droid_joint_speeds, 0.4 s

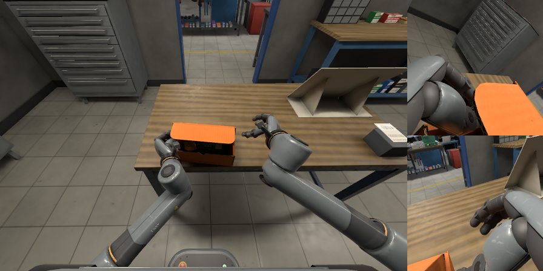R joints 2 53 -31 137 -7 -67 117, 535 -180 974, 55 47 -69, 73 -67 13, 63, tips 17 6 123, 27 86 125, 6 86 125, -16 86 121. L joints -5 18 -40 112 -58 -63 159, 548 121 920, 90 -34 -27, -33 -94 9, 0, tips 18 -36 124, 24 -51 124, 6 -53 124, -13 -57 120. Torso joints 637. Base. Head 0 49. Camera 128 0 1390, 66 0 -75, 0 -100 0

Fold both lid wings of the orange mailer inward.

[0.50, 0.32, 0.08, -0.02, 0.96, -0.16, -0.68, 0.35, 0.000, 0.000, 0.000, 0.000, 0.000, 0.000, 0.000, 0.000, 0.000, 0.000, 0.000, 0.000, 0.00, 0.00, 0.00, 0.00, 0.00, 0.00, 0.00, 1.00, 0.000, 0.000, 0.000, 0.000, 0.000, 0.000, 0.000, 0.000, 0.000, 0.000, 0.000, 0.000, 0.000, 0.000, 0.000, 0.000, 0.00, 0.00]
